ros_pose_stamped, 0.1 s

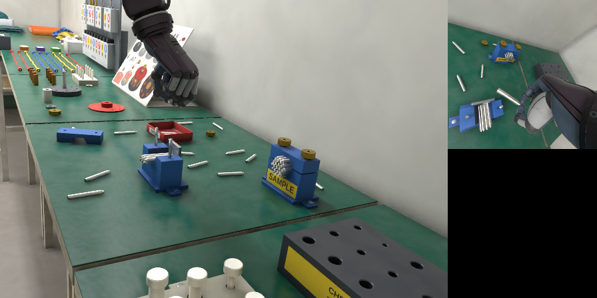R 470 -22 160, -15 9 -99, 90 -41 -17, 0, tips 14 30 90, 16 44 91, 6 38 53, -8 35 47, -18 35 43. Base. Camera 482 -668 312, 13 94 -32, 99 -9 11
pose: {position: {x: 0.4700, y: -0.0217, z: 0.1602}, orientation: {x: -0.838, y: -0.539, z: 0.037, w: 0.077}}
gripper: {position: 0.0000}
thumb: {thumb_x: 0.0140, thumb_y: 0.0304, thumb_z: 0.0896}
index: {index_x: 0.0161, index_y: 0.0437, index_z: 0.0914}
middle: {middle_x: 0.0058, middle_y: 0.0380, middle_z: 0.0526}
ring: {ring_x: -0.0080, ring_y: 0.0351, ring_z: 0.0473}
little: {little_x: -0.0182, little_y: 0.0350, little_z: 0.0429}
base: {forward: 0.0000, left: 0.0000, turn_left: 0.000}

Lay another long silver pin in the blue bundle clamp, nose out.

pose: {position: {x: 0.4397, y: -0.0035, z: 0.1358}, orientation: {x: -0.921, y: -0.386, z: 0.005, w: 0.044}}
thumb: {thumb_x: 0.0166, thumb_y: 0.0474, thumb_z: 0.0793}
index: {index_x: 0.0201, index_y: 0.0257, index_z: 0.0764}
middle: {middle_x: 0.0058, middle_y: 0.0381, middle_z: 0.0525}
ring: {ring_x: -0.0090, ring_y: 0.0361, ring_z: 0.0463}
little: {little_x: -0.0178, little_y: 0.0342, little_z: 0.0434}
base: {forward: -0.0001, left: -0.0001, turn_left: 0.000}
